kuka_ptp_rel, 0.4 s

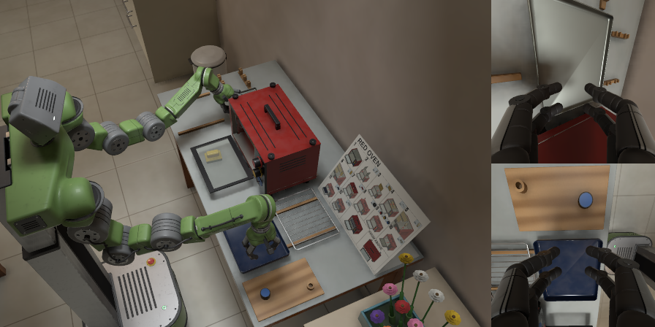R joints 18 15 83 17 116 153 -83, 554 -352 134, 0 1 -100, -100 -1 0, 39, tips 19 -27 146, 18 27 147, -18 27 146, -18 -27 147. L joints 20 42 18 52 161 99 -49, 753 396 86, 53 0 -85, 85 0 53, 34, tips 18 25 147, 18 -25 146, -18 -24 146, -18 24 147. Torso joints 578. Base. Camera 296 -1008 1442, 21 60 -77, 93 -37 -5

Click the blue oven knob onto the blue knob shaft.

R: PTP_REL {A1 10.26, A2 0.82, A3 -6.74, A4 3.00, A5 5.63, A6 -6.85, A7 -4.64}
R: GRIP(38.3)
L: PTP_REL {A1 0.01, A2 0.06, A3 -0.04, A4 -0.08, A5 0.04, A6 -0.07, A7 0.01}
L: GRIP(33.2)
